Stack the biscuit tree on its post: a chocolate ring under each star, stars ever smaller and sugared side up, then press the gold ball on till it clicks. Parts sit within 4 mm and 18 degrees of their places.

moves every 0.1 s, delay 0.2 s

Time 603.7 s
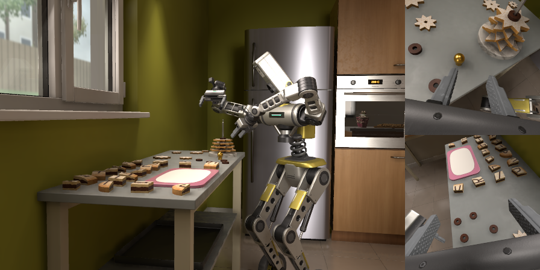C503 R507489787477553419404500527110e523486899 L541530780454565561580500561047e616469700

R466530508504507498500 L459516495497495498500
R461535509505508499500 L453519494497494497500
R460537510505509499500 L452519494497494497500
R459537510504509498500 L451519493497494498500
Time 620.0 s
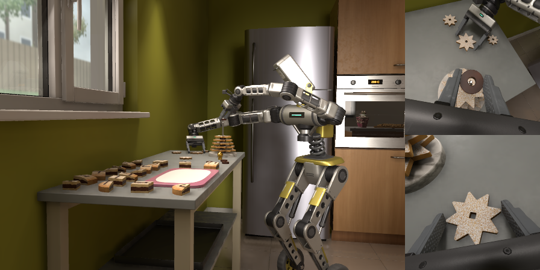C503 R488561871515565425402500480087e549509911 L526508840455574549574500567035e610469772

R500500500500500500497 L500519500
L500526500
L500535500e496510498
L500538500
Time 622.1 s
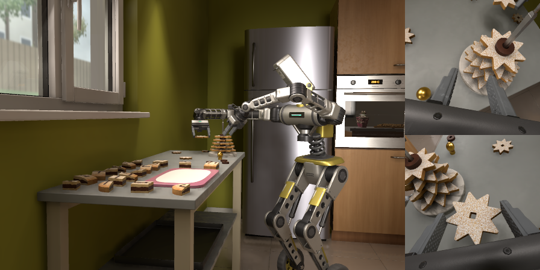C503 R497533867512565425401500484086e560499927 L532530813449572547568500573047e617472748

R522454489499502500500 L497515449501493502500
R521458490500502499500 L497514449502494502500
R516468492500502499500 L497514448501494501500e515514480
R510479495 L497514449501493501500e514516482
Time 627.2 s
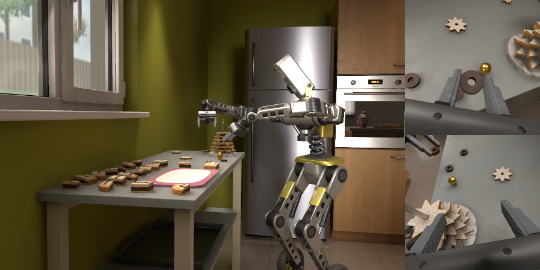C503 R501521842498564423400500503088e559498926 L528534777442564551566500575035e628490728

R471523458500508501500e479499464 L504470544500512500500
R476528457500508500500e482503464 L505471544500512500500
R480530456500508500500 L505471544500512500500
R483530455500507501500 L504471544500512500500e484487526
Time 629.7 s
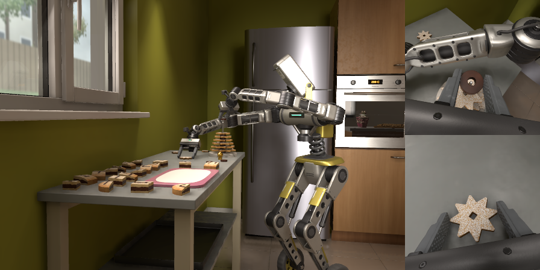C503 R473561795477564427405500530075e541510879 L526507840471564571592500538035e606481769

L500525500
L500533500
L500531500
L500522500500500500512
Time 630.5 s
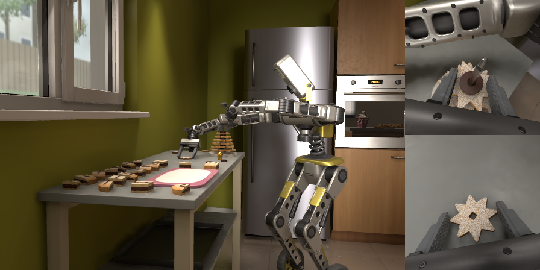C503 R473561795477564427405500530074e541510879 L526525840471564571592500538047e605491766

hold
R500493500 L502496494
R502483502500499500500 L504493486500499500500
R507471510500496500500 L505491472500496500500e510488475
R513464519500493500500 L504492460500493500500
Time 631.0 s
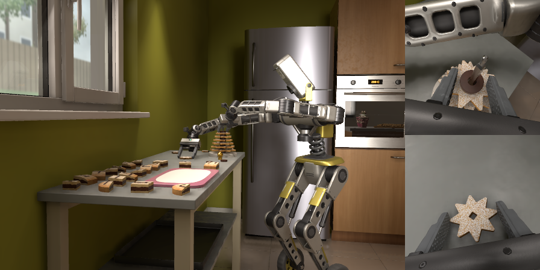C503 R473560795477564427404500530074e541510879 L527525839471565571592500538047e605490765

R518465528500490500500 L498500452500489500500
R523469533500488500500 L493509451500486500500
R525471537500487499500 L489515451500485500500
R526471537500486499500 L487517451500484500500
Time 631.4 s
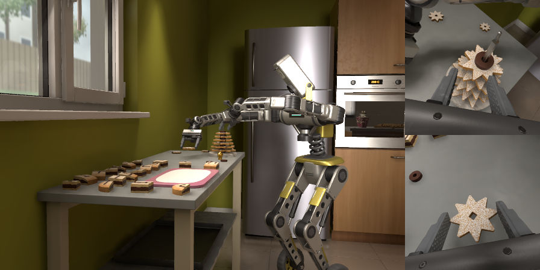C503 R478547802484564425402499521074e542503890 L527523824463564567588500548047e611486752

R526471537500486500500 L486518451500483499500
R526471537500486500500 L486518451500483499500
R526470537500486500500 L487517451500483500500
R526471537500486499500 L487518451500482501500
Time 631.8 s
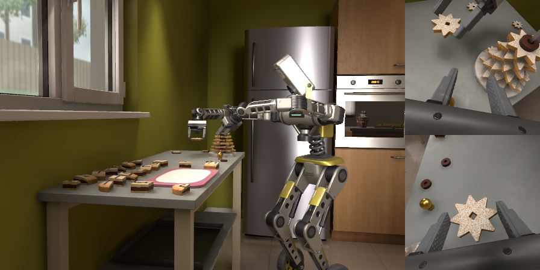C503 R489534818499564424400500502074e546499905 L522530802449564557574500567047e616487743

R525471538500486499500 L487518451500482500500
R525471538500485500500e510491516 L486517451500483500500
R526470537500485500500 L486517450499483500500e502500499
R526470537500486500500 L487517450499483500500e499501501
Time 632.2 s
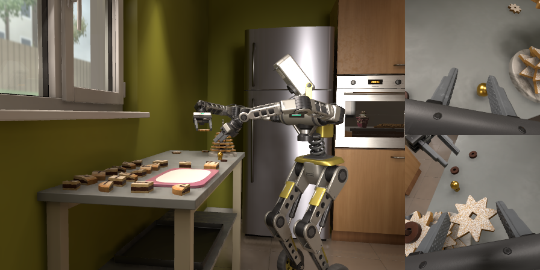C503 R500522834514564425402500482074e552497916 L516537781436564542554500584047e619488738

R525471537500487499500 L487516453500483500500e496504503
R523474534500487499500 L489517456500484500500
R517480526500490500500 L491512466500488500500
R511486517500493500500 L495508478500493500500
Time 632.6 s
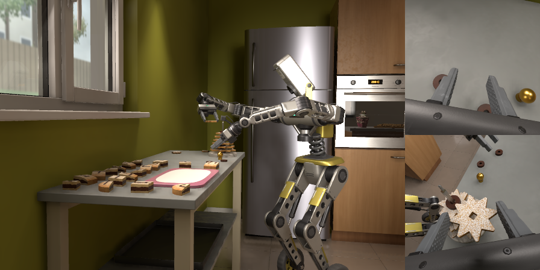C503 R511509850528564429407500463074e556494922 L510545760428564524532500595047e619490738

R506493508 L497504490499496500500
L499501497
hold
hold
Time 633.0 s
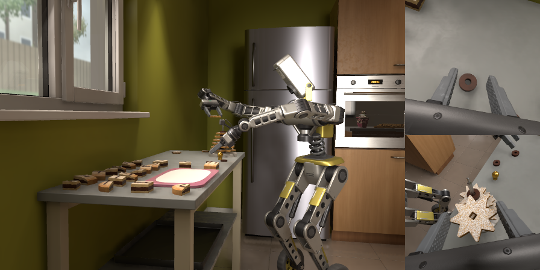C503 R517503858536564433412500453074e558493924 L508549749425564515519500598047e618492739

R503500495 L498505500
R507500488 L496512500501500500500
R512500477 L493522501
R516500469 L492527501500501500497
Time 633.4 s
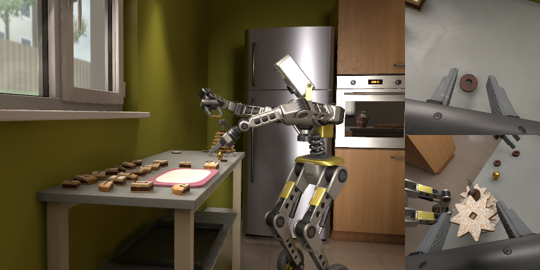C503 R517503857536564433412500453074e558493924 L507549749425564514519501598047e618492739

R519500465500499500500 L495524501
R519501466 L498516500500500500497
R515503474 L499508500
R509505484 L500503501500500500497
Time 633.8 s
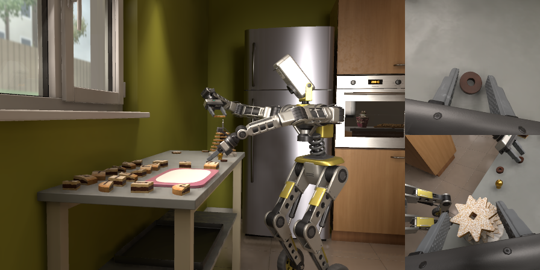C503 R524503845536565433412500452074e557493923 L505559750425565515520500598044e615502742

R503508493
R500511498 L500500500500500500497
R500512500
R500513501 L500500500500500500497
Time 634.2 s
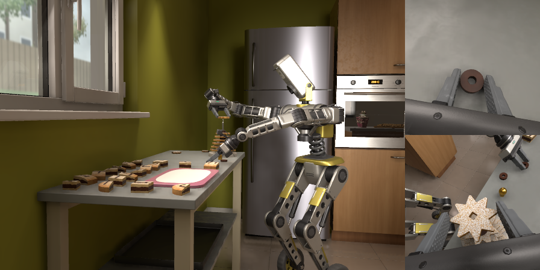C503 R528505837537565433412500452074e556494922 L505561750425564515520500598038e615504743

R500513501
R500515500
R500521500
R500529500 L500500500500500500497
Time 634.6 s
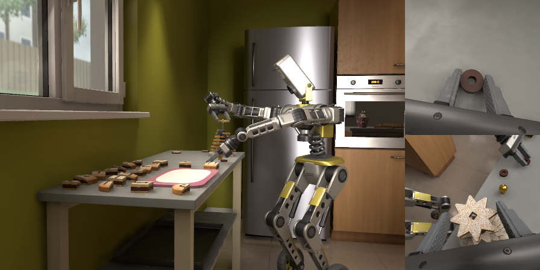C503 R528510837537564433412500452074e557495923 L505561750425564515520500598036e615504743

R500526500
R500519500500500500510
R500510499
hold
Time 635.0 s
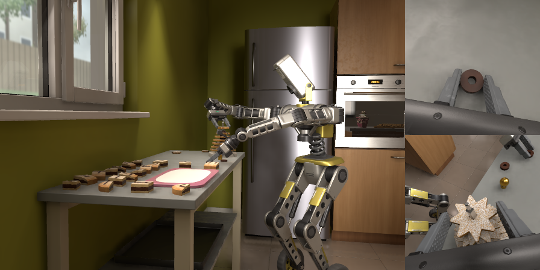C503 R528521837537564433412500452074e558498925 L505561750425564515520500598035e615504743

R500500500
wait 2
R500500500
R500500501 L500499500
R496496506 L500493501
R490492513500501500497 L501484503500501500500
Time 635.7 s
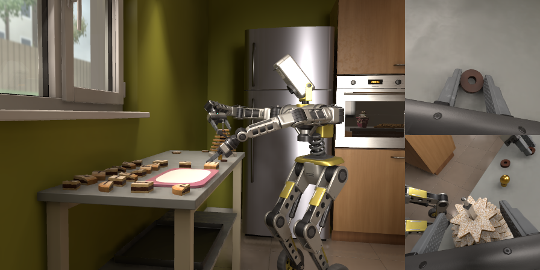C503 R528523837537565433412500452084e558498925 L505561750425564515520500598035e615504743

R479492523500505500500 L505472511500505500500
R468495529500510500497 L509464521500509500500
R462503527500515500497 L512464532500512500500
R461513521500518500497e505499504 L514468541500515500500
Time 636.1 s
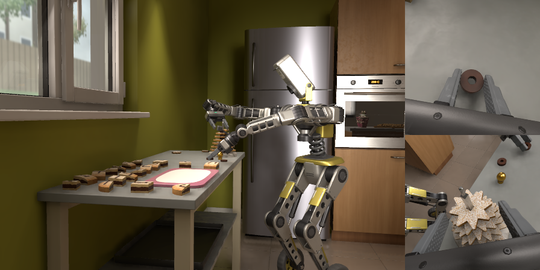C503 R523521843535565432411500455081e559498926 L505554752426564517523500597035e616499741

R461518517500519500497 L516471544500517500500
R461518516500519500497 L517471544500517500500
R461519516500519500500 L517471544501517500500
R460518516500519501500 L516470544501517500500
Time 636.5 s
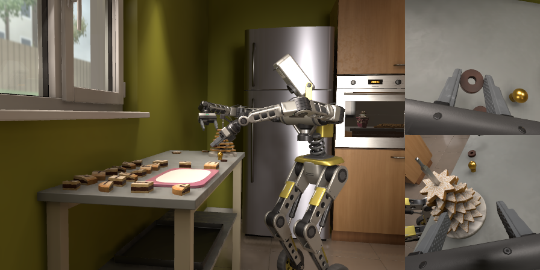C503 R507525853517564425402500478075e561498928 L511540768431564532542500591035e619489738

R461519516500519500500 L516471543500517500500
R461519516500519500500 L516471544500517500500
R461518516500520500500 L516471544500517500500
R461518516500520501500 L516472544500516500500
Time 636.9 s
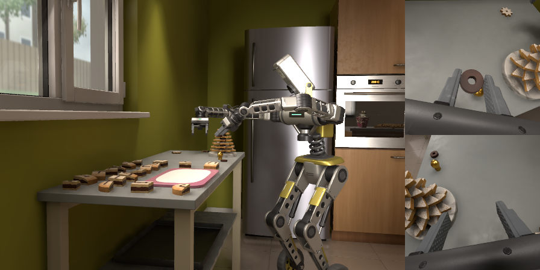C503 R490533860496564423400500506073e560499927 L519527787441564549564500577035e620485738

R461518516500519501500 L517471543500516500500
R461518516500519500500 L517471543500517500500
R462518515501519500500 L516472542501516499500
R464517515501518500500e490501486 L514475539501515499500
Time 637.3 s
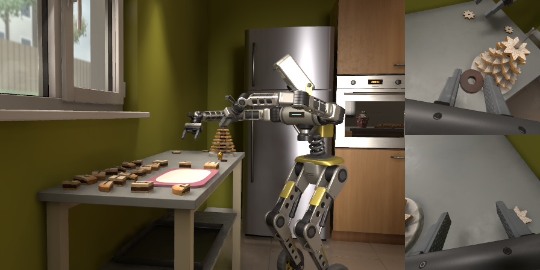C503 R473541867474564428406500534073e557501924 L526515806454564561580501559035e617481743

R473513512500514500500 L511481529500511500500e493492518
R482507508500509501500 L507487519500507500500e496493513
R491504504 L504493509e498497506
R497502501500501500500 L501499502501501500500e499500501
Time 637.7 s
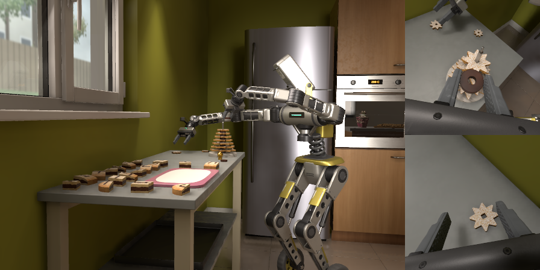C503 R458548874457564437417500556073e553502918 L532504822469565570591500541035e614478751

R500500499
hold
R500500500 L499500501
R499505499 L497500507
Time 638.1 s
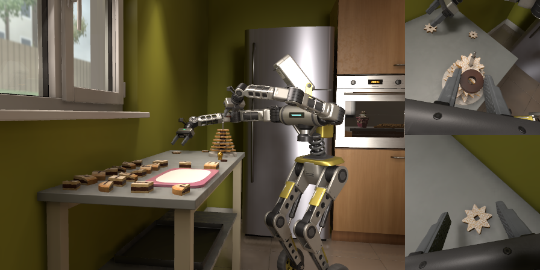C503 R456549874455564438420500559073e552503916 L533502824471564571592500538035e613477753

R498512497 L494500515
R496521495 L489500527
R495526495500501500497 L485500535
R497524496 L487503532
